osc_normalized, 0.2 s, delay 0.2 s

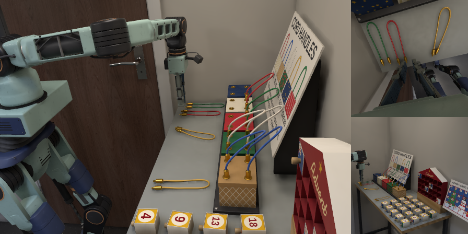R 481 293 80, -2 0 -100, 2 -100 0, 20. Base. Camera 725 -816 584, -22 86 -45, 98 19 -11

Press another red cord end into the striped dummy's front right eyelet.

[-0.006, 0.019, -0.014, 0.001, 0.012, -0.002, 0.70, 0.000, 0.000, 0.000]
